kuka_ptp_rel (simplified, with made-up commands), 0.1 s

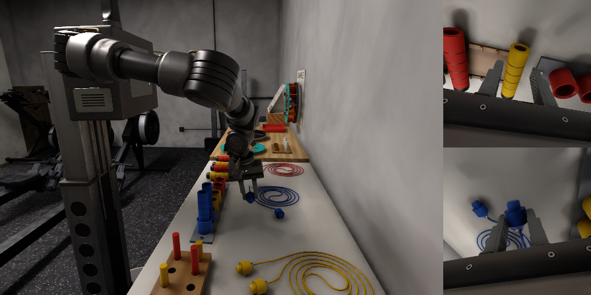R joints 80 23 -112 97 -55 -18 -107, 518 -138 92, 16 13 -98, -99 6 -15, 29. L joints 82 23 -119 95 -63 -1 -24, 445 204 69, -17 1 -98, -9 -100 0, 42. Torso joints 837. Base. Camera 473 -924 474, -6 96 -26, 100 5 -2

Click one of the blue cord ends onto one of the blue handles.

R: PTP_REL {A1 -1.68, A2 5.08, A3 1.44, A4 5.50, A5 5.17, A6 -3.30, A7 -0.43}
R: GRIP(0.0)
